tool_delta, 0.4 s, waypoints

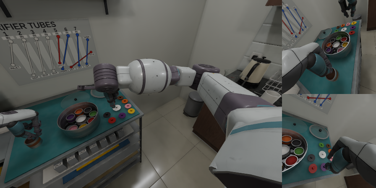R -154 421 453, 0 100 0, -7 0 100, 7, tips 21 39 153, 24 77 155, 9 55 93. L -472 446 277, 0 100 -3, -22 -3 -97, 0, tips 21 -46 153, 25 -63 154, 8 -54 84. Base. Camera 1421, 0 62 78, 100 0 0

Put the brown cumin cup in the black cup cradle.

R500501500500500500499t500500500i500500500m500500499 L528406468500500505500t501487496i501507498m500499495 B500500500
